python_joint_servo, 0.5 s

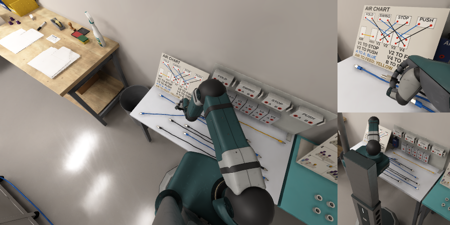R joints -40 80 94 -43 50, 484 407 909, -3 58 -82, 100 5 0, 2, tips 16 34 107, 19 57 108, 6 45 63. Torso joints 915. Base. Camera -6 205 1846, 38 22 -90, 50 -86 0
arm.servo_j([-0.704, 1.402, 1.632, -0.755, 0.864])
arm.gripper.move(0.002)
arm.move_thumb(0.016, 0.034, 0.107)
arm.move_index(0.019, 0.057, 0.108)
arm.move_middle(0.006, 0.045, 0.063)
torso.move(0.915)
base.move(0.000, 0.000, 0.000)

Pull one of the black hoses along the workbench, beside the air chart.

arm.servo_j([-0.815, 1.570, 1.394, -0.699, 0.895])
arm.gripper.move(0.000)
arm.move_thumb(0.019, 0.049, 0.098)
arm.move_index(0.021, 0.044, 0.100)
arm.move_middle(0.006, 0.046, 0.063)
